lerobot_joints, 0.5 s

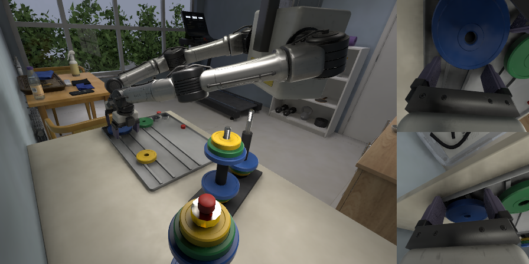R joints 73 19 -97 39 100 -69 -85, 677 -210 29, -4 17 -98, -98 -22 0, 80. L joints 73 -12 -104 33 90 -61 -8, 630 -104 30, 10 -13 -99, -82 -57 -1, 84. Torso joints 382. Base. Camera 480 734 479, -19 -86 -48, -98 18 6
{"right_j1.pos": 73.3, "right_j2.pos": 18.5, "right_j3.pos": -97.1, "right_j4.pos": 39.3, "right_j5.pos": 99.9, "right_j6.pos": -68.6, "right_j7.pos": -84.5, "right_grip.pos": 85, "left_j1.pos": 73.1, "left_j2.pos": -12.5, "left_j3.pos": -103.9, "left_j4.pos": 32.6, "left_j5.pos": 90.4, "left_j6.pos": -61.2, "left_j7.pos": -8.5, "left_grip.pos": 90, "t1.pos": 381.9, "forward.pos": 0.0, "left.pos": 0.0, "turn_left.pos": 0.0}

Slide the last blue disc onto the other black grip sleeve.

{"right_j1.pos": 73.4, "right_j2.pos": 18.8, "right_j3.pos": -97.2, "right_j4.pos": 41.2, "right_j5.pos": 99.3, "right_j6.pos": -68.3, "right_j7.pos": -82.8, "right_grip.pos": 85, "left_j1.pos": 72.0, "left_j2.pos": -16.5, "left_j3.pos": -102.7, "left_j4.pos": 24.7, "left_j5.pos": 91.3, "left_j6.pos": -61.8, "left_j7.pos": -12.8, "left_grip.pos": 85, "t1.pos": 381.9, "forward.pos": 0.0, "left.pos": -0.1, "turn_left.pos": 0.0}
